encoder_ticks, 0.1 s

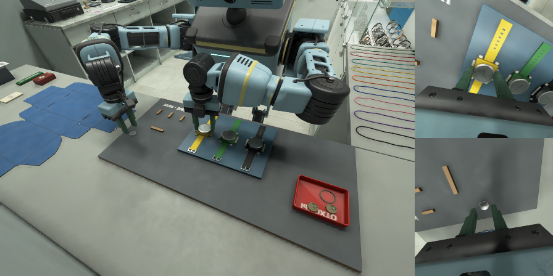R joints 135 43 -98 95 -80 90 -39, 551 -235 49, 0 1 -100, 100 0 0, 32. L joints 125 16 -82 104 -86 97 -80, 444 13 47, 0 0 -100, -20 98 0, 46. Torso joints 325. Base. Camera 869 262 493, -61 -35 -71, -45 89 -5
3587,2535,935,3125,1135,3073,1605,32,3466,2232,1110,3232,1070,3155,1135,46,325,0,0,2048

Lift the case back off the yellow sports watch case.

3579,2535,931,3125,1131,3066,1605,32,3467,2234,1095,3233,1070,3141,1434,36,331,0,0,2048
